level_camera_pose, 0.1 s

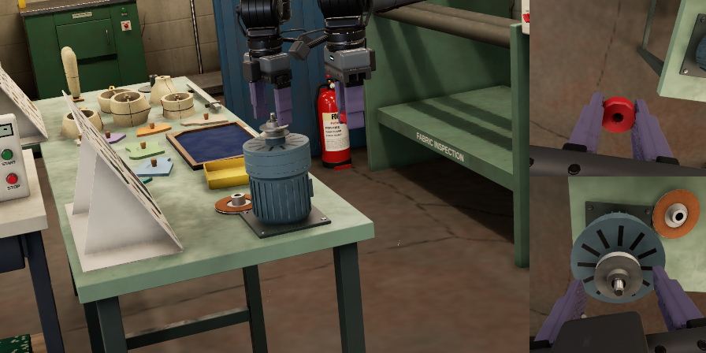R -30 425 1674, 0 100 0, -53 0 85, 76. L 106 389 1457, -1 100 0, -26 0 97, 32. Base. Camera 644, -3 31 95, 99 11 0
R492606668500600500447500585076 L526597614499600500474500597032 B500500500

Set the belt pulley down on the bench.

R492611668500600500447500585076 L526597614499600500474500597000
